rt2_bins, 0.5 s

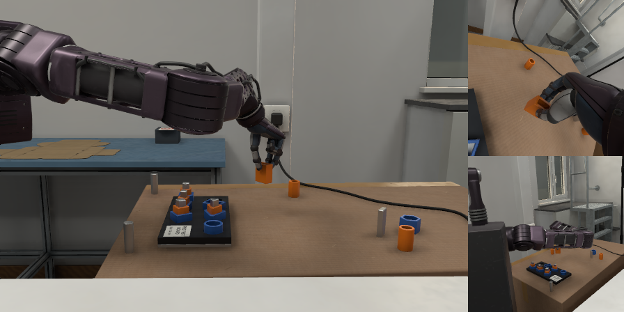R 495 -367 125, 0 0 -100, 95 -31 0, 16, tips 12 23 105, 19 51 106, 6 52 105, -9 35 48, -18 34 44. Base. Camera -301 -865 321, 79 58 -19, 59 -80 1

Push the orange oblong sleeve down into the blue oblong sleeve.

0 86 175 126 128 127 184 252 128 128 128 128 128 128 128 128 128 128 128 128 128 128 128 128 128 128
